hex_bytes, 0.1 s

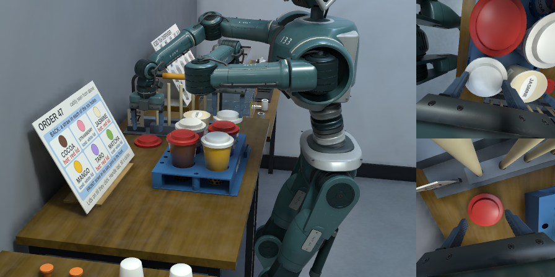R -201 709 1836, 0 100 1, 98 0 -19, 83. L 73 613 1728, -1 100 0, -98 -1 18, 74. Base. Camera 769, 1 38 93, 100 -1 0

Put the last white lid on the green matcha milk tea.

8008008008008008003F87FE7FD8327FD7F980155E800800800
